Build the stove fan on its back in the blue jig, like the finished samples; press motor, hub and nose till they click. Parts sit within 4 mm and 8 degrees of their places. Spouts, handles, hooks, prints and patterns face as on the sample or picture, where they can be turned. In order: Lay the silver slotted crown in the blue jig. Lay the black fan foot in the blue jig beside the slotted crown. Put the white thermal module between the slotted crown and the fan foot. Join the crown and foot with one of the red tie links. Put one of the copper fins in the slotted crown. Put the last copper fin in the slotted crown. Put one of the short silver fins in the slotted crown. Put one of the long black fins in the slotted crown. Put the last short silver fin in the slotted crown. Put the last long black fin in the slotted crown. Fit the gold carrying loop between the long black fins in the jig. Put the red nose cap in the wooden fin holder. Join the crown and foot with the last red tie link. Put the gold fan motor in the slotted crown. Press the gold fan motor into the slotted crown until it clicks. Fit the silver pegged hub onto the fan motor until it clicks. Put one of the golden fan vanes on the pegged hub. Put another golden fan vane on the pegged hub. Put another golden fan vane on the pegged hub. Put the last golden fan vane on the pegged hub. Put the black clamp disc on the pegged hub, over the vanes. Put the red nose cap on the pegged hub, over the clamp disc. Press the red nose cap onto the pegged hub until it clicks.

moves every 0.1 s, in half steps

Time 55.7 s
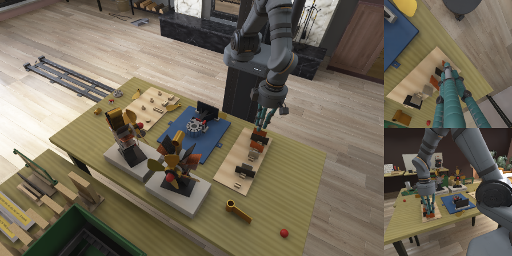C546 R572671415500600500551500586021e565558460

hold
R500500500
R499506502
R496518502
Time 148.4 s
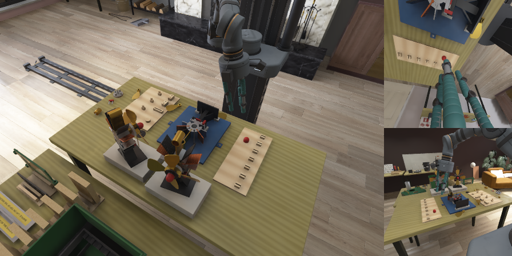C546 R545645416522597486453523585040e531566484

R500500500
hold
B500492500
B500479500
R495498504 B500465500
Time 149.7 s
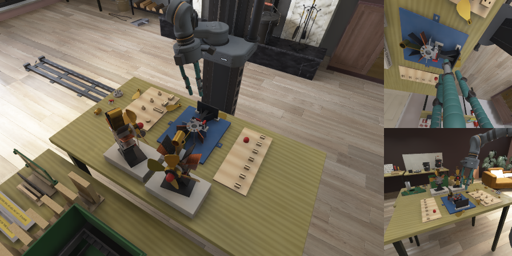C546 R504645440523596486452523585040e491566509

hold
hold
hold
hold
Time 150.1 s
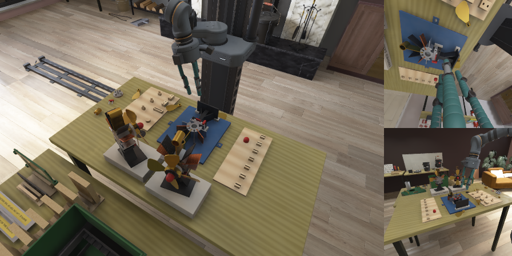C546 R504645441522597487452523585040e490566509

hold
hold
hold
R471508509497504500497
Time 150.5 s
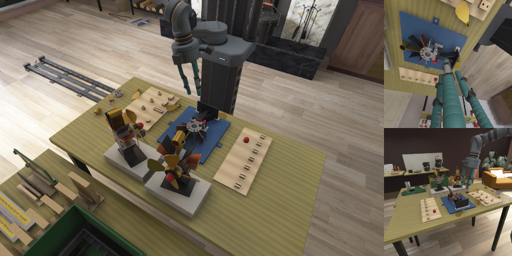C546 R504645441522597486452523585040e490566509

R442514520493508503500
R417518532489512502500
R405522534487514501500
R400524535489516502500
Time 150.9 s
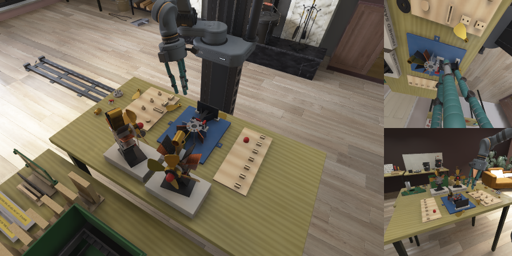C546 R487649447519596478459529587037e484565519

R400524535489516502500
R402524536486514502500
R400524538486514502500
R400524535487514501500
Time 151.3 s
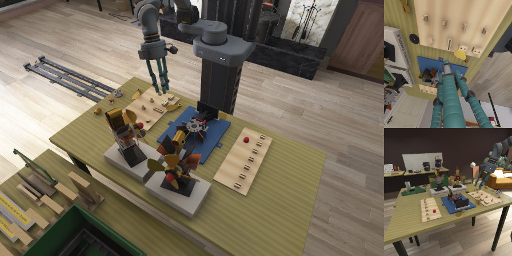C546 R465654455515593467469537588037e476565530

R401524533487514501500e462520540
R400524535487516501500e462526540
R400522538486516500500
R400522535486514500500
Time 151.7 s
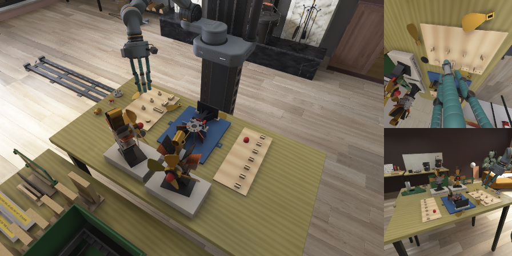C546 R443659462511589456479545586037e467570538

R400524535486514500500
R400524535486514500500
R400522535486514500500
R401526533487514498500
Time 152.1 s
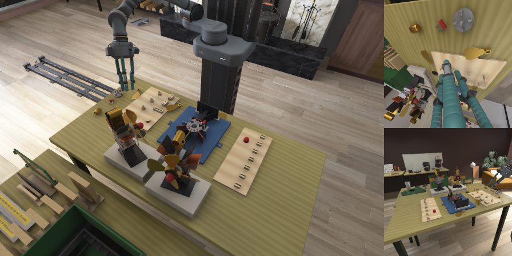C546 R421665470507584446488554583037e456577545

R402530532485514497500
R408536526485512497500e447562527
R419542521488510499500
R447548507492508501500
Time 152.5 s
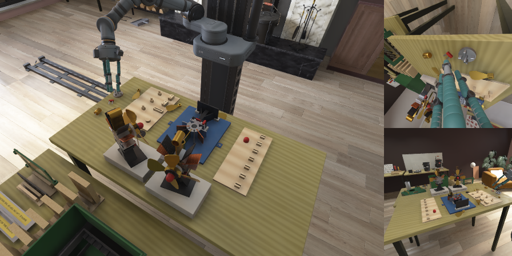C546 R401673477504578438496563578037e444589550

R474548492494504501500
R494530488
R499510494
hold
